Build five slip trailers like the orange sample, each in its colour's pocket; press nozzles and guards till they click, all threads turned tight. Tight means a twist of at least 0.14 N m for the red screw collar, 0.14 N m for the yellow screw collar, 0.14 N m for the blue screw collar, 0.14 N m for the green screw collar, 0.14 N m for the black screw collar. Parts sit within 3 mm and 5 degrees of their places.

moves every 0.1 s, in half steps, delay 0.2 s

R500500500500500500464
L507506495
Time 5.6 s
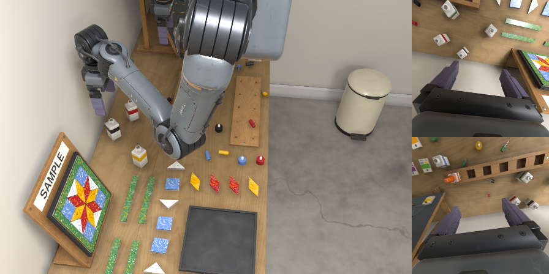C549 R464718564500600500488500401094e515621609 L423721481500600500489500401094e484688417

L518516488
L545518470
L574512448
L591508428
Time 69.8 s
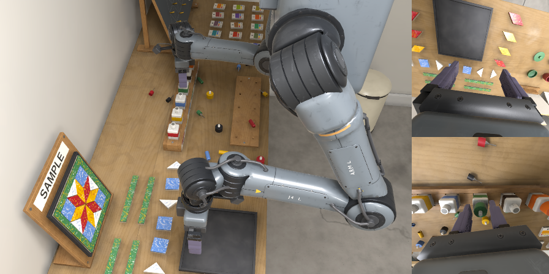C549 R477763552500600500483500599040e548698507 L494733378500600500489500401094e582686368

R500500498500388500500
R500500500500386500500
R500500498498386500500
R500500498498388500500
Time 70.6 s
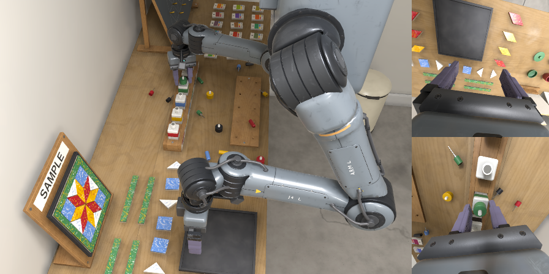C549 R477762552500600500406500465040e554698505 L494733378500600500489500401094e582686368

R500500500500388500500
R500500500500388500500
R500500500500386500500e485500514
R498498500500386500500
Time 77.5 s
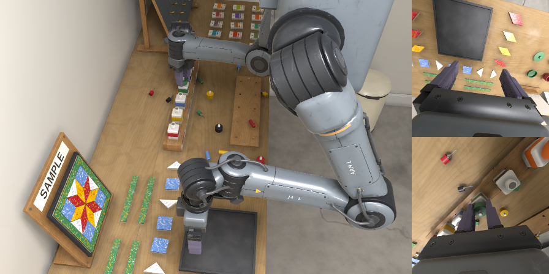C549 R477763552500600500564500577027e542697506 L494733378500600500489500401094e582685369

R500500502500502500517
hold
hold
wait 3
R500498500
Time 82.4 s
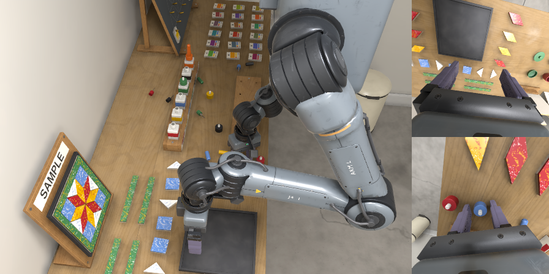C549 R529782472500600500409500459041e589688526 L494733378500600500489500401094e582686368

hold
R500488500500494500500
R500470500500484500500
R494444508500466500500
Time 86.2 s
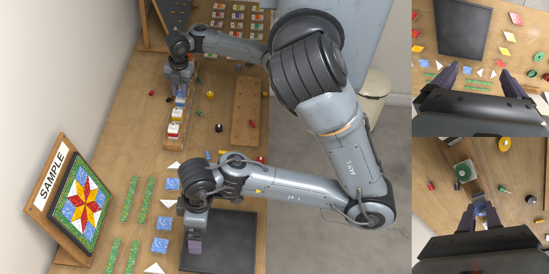C549 R476761533500600500595500469026e555698505 L494733378500600500489500401094e582686368

R500504500500508500500
R500502498500546500500
R500502498500588500500
R500502500500606502500
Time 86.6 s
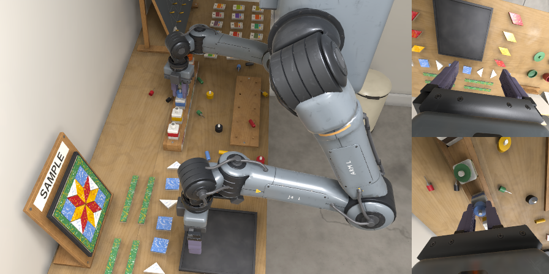C549 R476762533500600500594500467026e555698506 L494733378500600500489500401094e582686368

R500502500500608502500
R500502500500608500500
R500502500500608500500
R500502500500608500500
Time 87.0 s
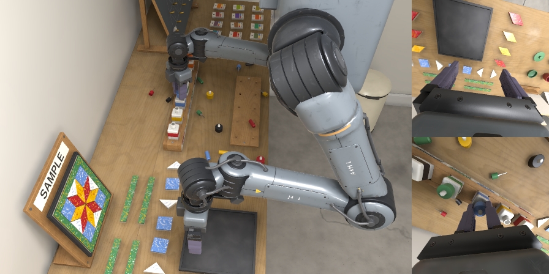C549 R475762533500600500547500412026e559698504 L494733378500600500489500401094e582686368

R500502502500608500500
R500502502500608500500
R500502500502608500500
R500502500502608500500
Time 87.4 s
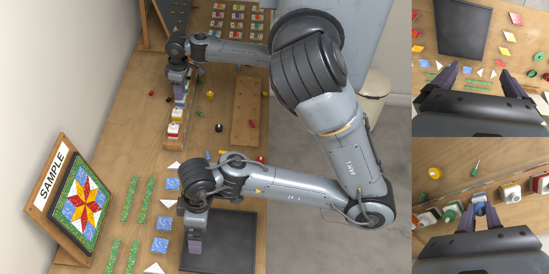C549 R475762533500600500466500406026e560698503 L494733378500600500489500401094e582686368

R500502502500608500500
R500502502500608500500
R502502500500608500500
R502502500500608500500
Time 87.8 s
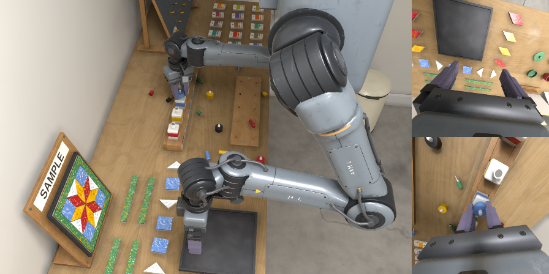C549 R475762533500600500407500463026e560698504 L494733378500600500489500401094e582686368

R502502500500608500500
R502502500500606498500
R502502500500606498500
R502502500500608500500
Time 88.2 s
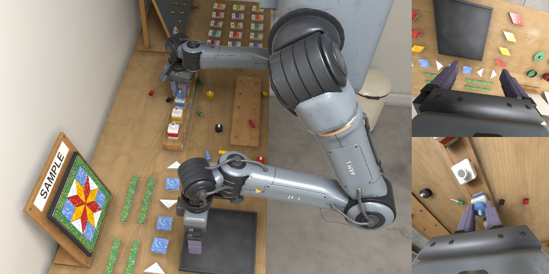C549 R476762533500600500410500544026e558698504 L494733378500600500489500401094e582686368

R502502500500608500500e481500498
R500502500500608498500
R500502500500606498500e477500497
R500502498500608500500e484500494
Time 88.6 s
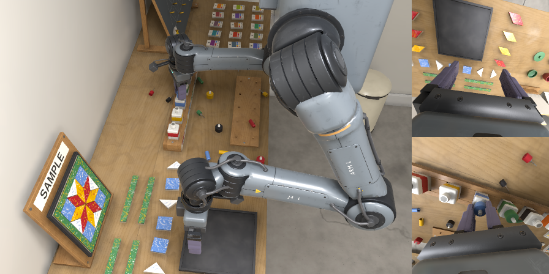C549 R476762533500600500473500596026e553698504 L494733378500600500489500401094e582686368

R501502498500606500500e490500492
R500502500500592500500e495500495
R500502500500576500500
R500502500500544500500
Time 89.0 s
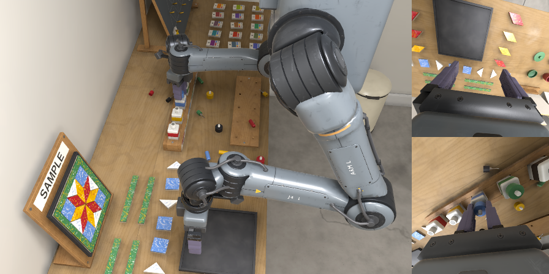C549 R476762533500600500552500585026e549698504 L494733378500600500489500401094e582686368

hold
hold
R502502500500498500514
hold
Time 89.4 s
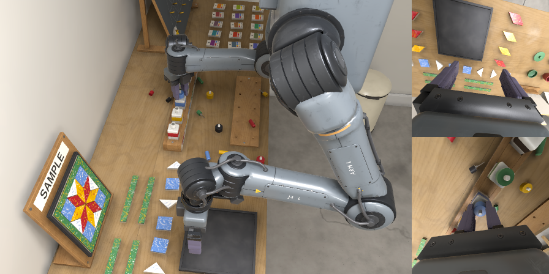C549 R476762533500600500580500561026e547698503 L494733378500600500489500401094e582686368

hold
hold
hold
hold
R498500500500492500500
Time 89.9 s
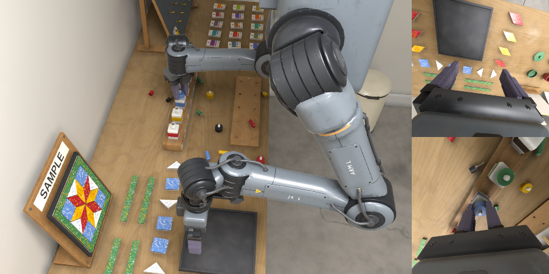C549 R476762533500600500580500561033e548698503 L494733378500600500489500401094e582686368

R498500500500452500500
R500500502500408500500
R502500501498390500500
R500498500498388500500
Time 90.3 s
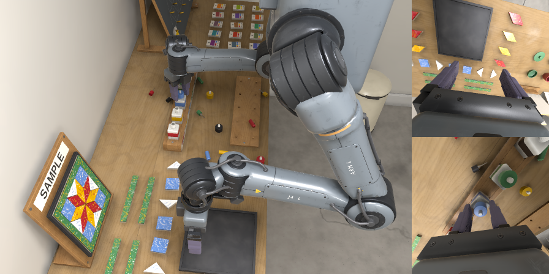C549 R475763533500600500569500573040e549698503 L494733378500600500489500401094e582686368

R498498500500390502500
R500500502500390502500
R500500500500390500500
R498500500500390500500
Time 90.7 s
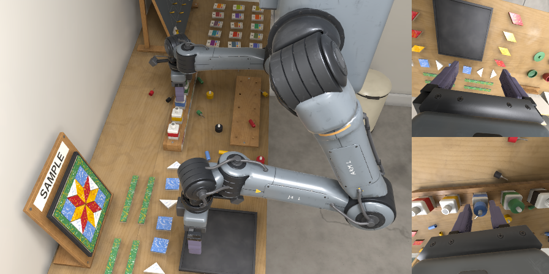C549 R476762533500600500490500599040e555698504 L494733378500600500489500401094e582686368

R498500500498390500500
R500500498498388500500
R500500500500388500500
R500500500500390500500
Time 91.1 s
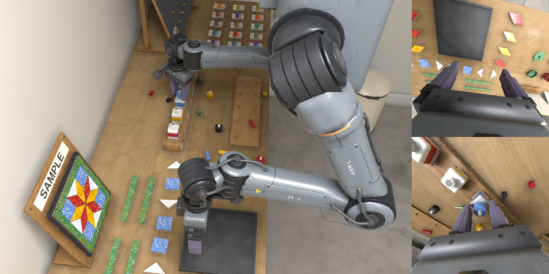C549 R476763533501600500418501557040e559698504 L494733378500600500489500401094e582686368

R498498500500390500500
R498500500498390500500
R500500500498388500500
R500500498500388500500
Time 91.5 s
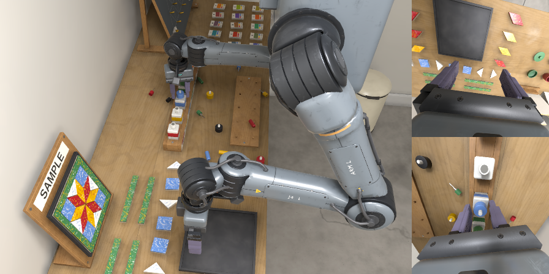C549 R475762533501600501403501474040e561698504 L494733378500600500489500401094e582686368

R500500498500390500500
R498500500500390500500
R500500498500390500500e483502506
R500500500500388500500
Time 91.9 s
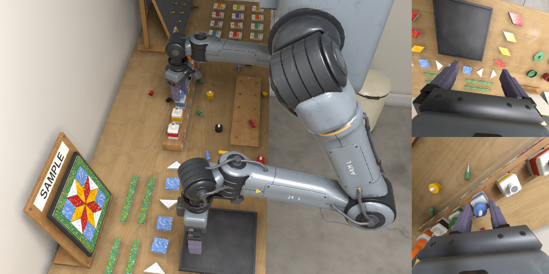C549 R476762533500600501457501410040e560698504 L494733378500600500489500401094e582686368

R500498500500388500500
R500498498500390500500
R502500500500390498500
R500500500500390498500
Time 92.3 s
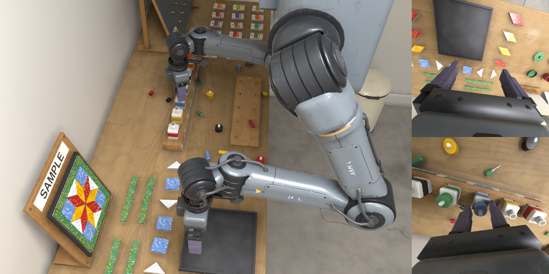C549 R475762533499600501541501409040e557698506 L494733378500600500489500401094e582686368

R500500500498390500500e482498513
R500500500498388500500e491498506
R502502500500388500500e498500499
R502500500502390500500e499502496
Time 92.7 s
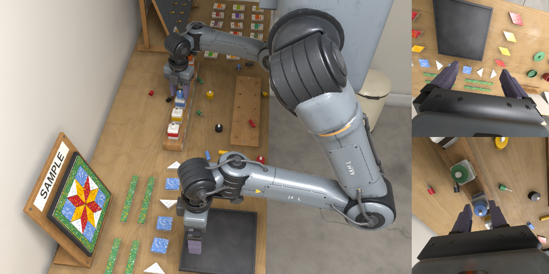C549 R475762533499600500596501471040e552698509 L494733378500600500489500401094e582686368

R502500500502388500500e499498496
R500500500500388500500e497498497
R500500500500388500500e498498499
R500500500500388500500e500500498
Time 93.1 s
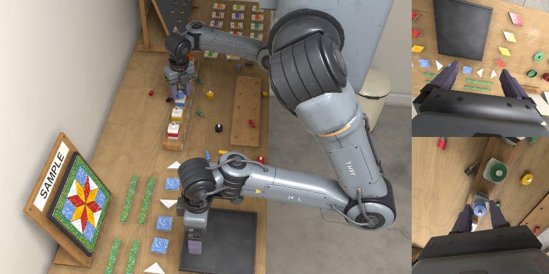C549 R476762533500600500584500555040e552698509 L494733378500600500489500401094e582686368

R500500500500388500500e498500499
R500500500500392500500e495500503
R499500502500404500500e492498508
R499498502500420500500
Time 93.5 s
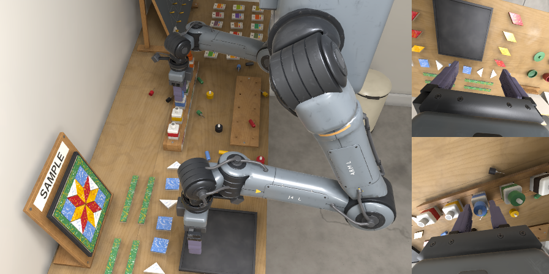C549 R476762533500600500513500599040e551698509 L494733378500600500489500401094e582686368

R500498500500454500500e495500503
R500500500500486500500
hold
hold
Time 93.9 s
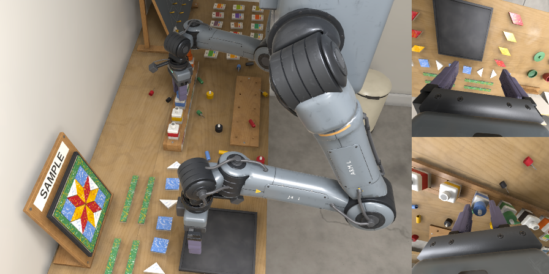C549 R475762533500600500456500590040e550698510 L494733378500600500489500401094e582686368

R500500500500500500460
hold
hold
hold
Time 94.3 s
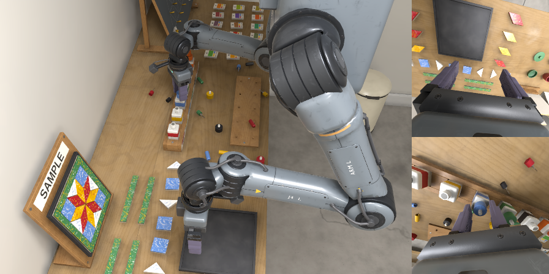C549 R476762533500600500455500589040e550698510 L494733378500600500489500401094e582686368

hold
hold
R500500500500508500500
R500500500500548500500
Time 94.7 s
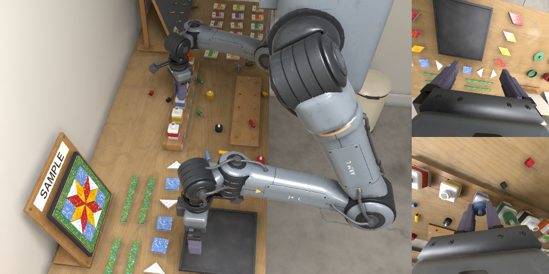C549 R476762533500600500455500589027e550698510 L494733378500600500489500401094e582686368

R500500500500590500500
R502500500500608500500
R501500498500610500500
R500502498500610500500
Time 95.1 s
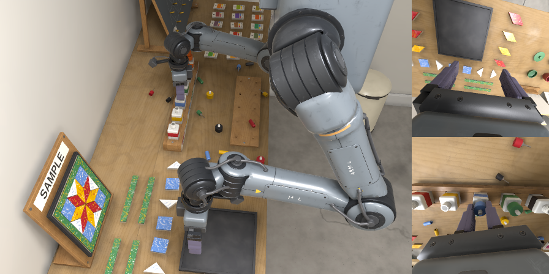C549 R476762533500600499501501600027e552698508 L494733378500600500489500401094e582686368

R500502498500610500500
R500500498500612500500
R500500498500610500500
R500500498500610500500
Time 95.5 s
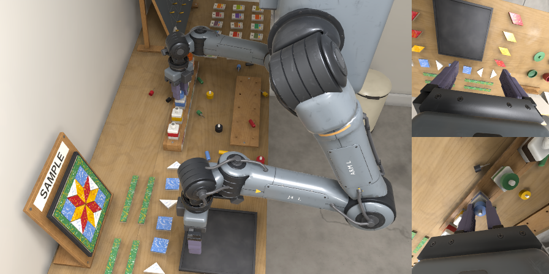C549 R476762533500600500577500564027e557698505 L494733378500600500489500401094e582686368

R500500498500610500500
R500502498500610500500
R500502498500610500500
R498500499500610500500
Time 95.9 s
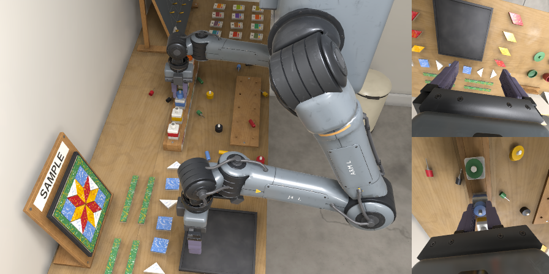C549 R476762533500600500599501484027e560698504 L494733378500600500489500401094e582686368

R498500499498610500500
R498500500498610500500
R498500499500610500500
R498500500500610500500
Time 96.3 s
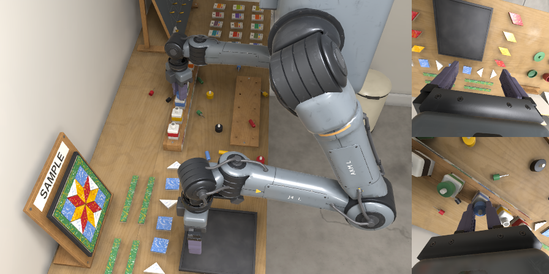C549 R475762533500600500552500415027e561698503 L494733378500600500489500401094e582686368

R498500500500610500500
R498500500500610500500
R500500500500612500500e478500501
R500500500500612502500
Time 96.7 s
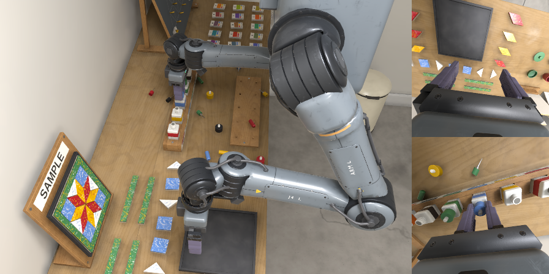C549 R475763533500600501470501405027e559698504 L494733378500600500489500401094e582686368

R498502500500610500500
R500502502500610500500
R500500502500610500500
R500500500500610500500
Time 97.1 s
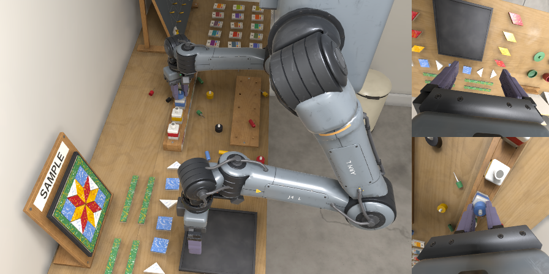C549 R475763533500600500408500461027e554698504 L494733378500600500489500401094e582686368

R500500500500610500500e483500498
R500500500500610500500e498502499
R500500500500610500500e501500498
R500500500500612500500e501500496
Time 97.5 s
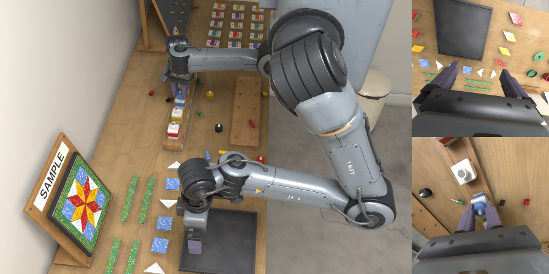C549 R476763533501600500410501544027e549698504 L494733378500600500489500401094e582686368

R502500500500612500500e501500496
R502500500500610500500e501500496
R502502500500610500500e499500496
R501502498500612500500e500500500
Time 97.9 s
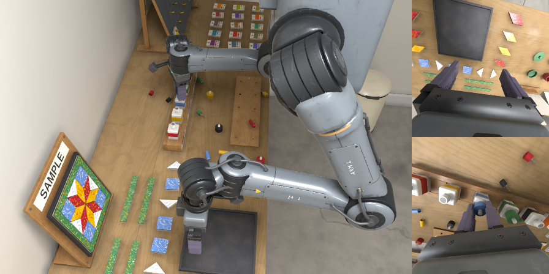C549 R476763533500600499475501597027e549698503 L494733378500600500489500401094e582686368

R500500498500610500500e502500501
R500500498500598500500e500498500
R500500498500580500500
R500500498500548500500
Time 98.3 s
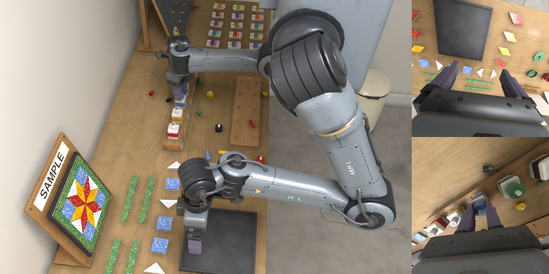C549 R476763533500600500554500584027e549698502 L494733378500600500489500401094e582686368

R500500500
hold
hold
R500500500500504500518
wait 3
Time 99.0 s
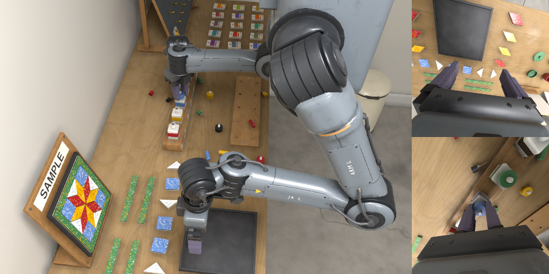C549 R476763533500600500575500566026e548698502 L494733378500600500489500401094e582686368

hold
hold
hold
hold
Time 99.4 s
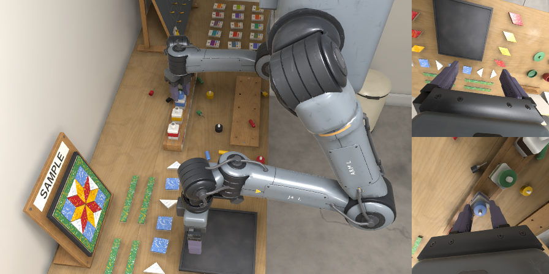C549 R476763533500600500576500565044e548698502 L494733378500600500489500401094e582686368

R500492500500490500500
R500478500500476498500e528502547
R500460502500452498500e542500572
R500442502500426500500
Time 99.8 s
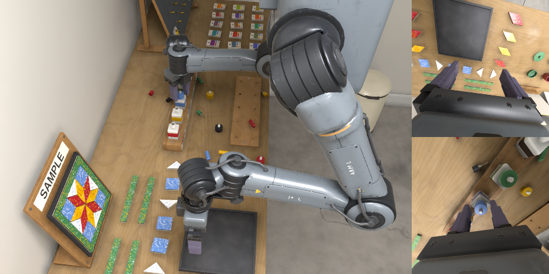C549 R475762532500600500572500569044e548698503 L494733378500600500489500401094e582686368

R496436499500408498500
R492442500499400496500
R490454502499400496500
R490468502499400494500
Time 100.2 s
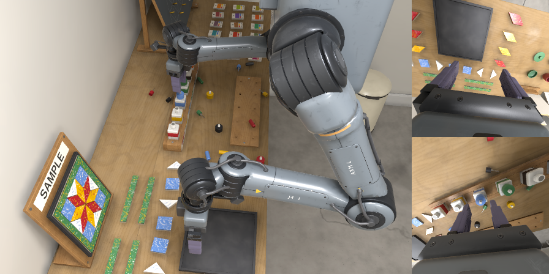C549 R475749533501600501521499598044e556697520 L494733378500600500489500401094e582686368

R488482503500400492500
R486490503504400491500
R487496505506400492500
R487500505507400494500
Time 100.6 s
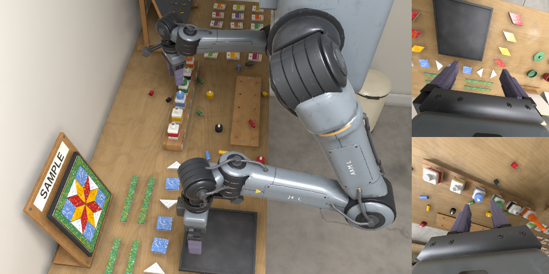C549 R473743533505600504446500584044e556696524 L494733378500600500489500401094e582686368

R487500505507402496500
R489500505508402498500
R490500502508400500500
R492500500508400500500
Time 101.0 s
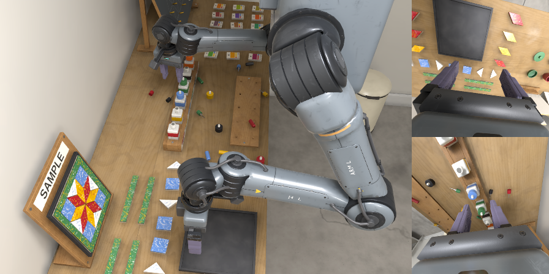C549 R470743535503599514403500522044e556696525 L494733378500600500489500401094e582686368

R494500499506400501500
R494500499502400501500
R495500497500408502500
R497500497500422502500
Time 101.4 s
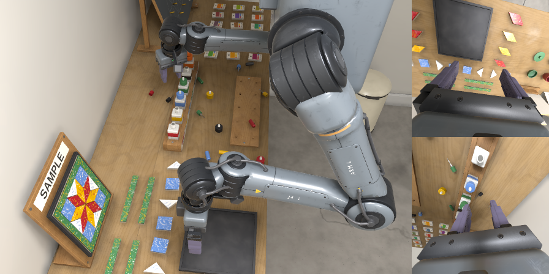C549 R468743535490598516415500447044e562696521 L494733378500600500489500401094e582686368

R500500498500440500500
R500500498500462500500
R500500500500480500500
R500500500
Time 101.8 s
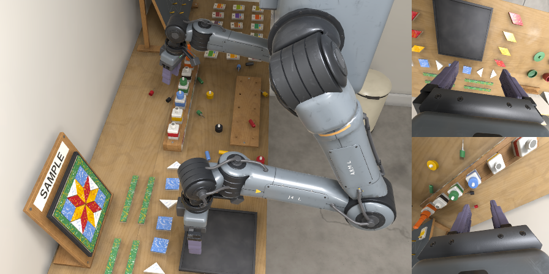C549 R467743534483598508455499411044e564698506 L494733378500600500489500401094e582686368

hold
hold
hold
B496499500
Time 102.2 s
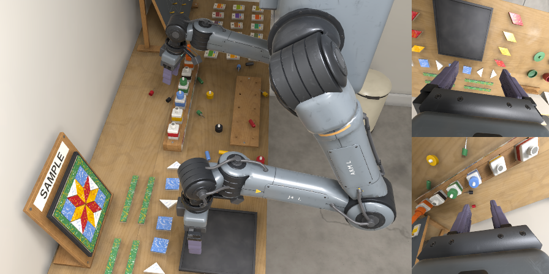C549 R467743534482598507460499408044e563698504 L494733378500600500489500401094e582686368

B484496500
B469492500
B461490500
B463491500
B474494500
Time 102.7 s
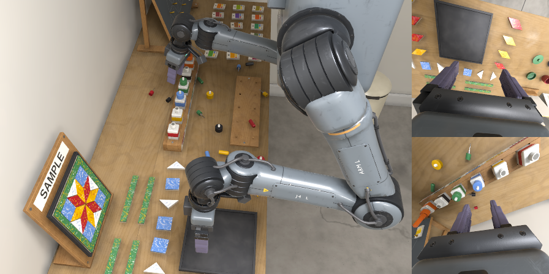C549 R474743535482598507460499409044e570698505 L500733379500600500489500401094e589686369

hold
hold
hold
hold
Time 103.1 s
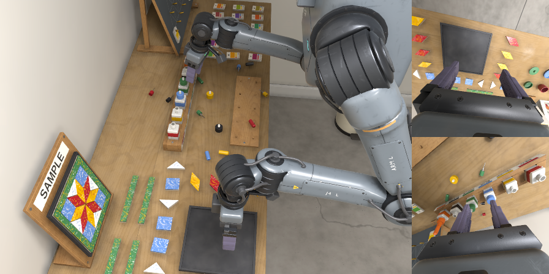C549 R487743536482598507459500409044e583698506 L514734380500600500489500401094e601686371

hold
hold
R511506512499500494500
R527516526495496487500
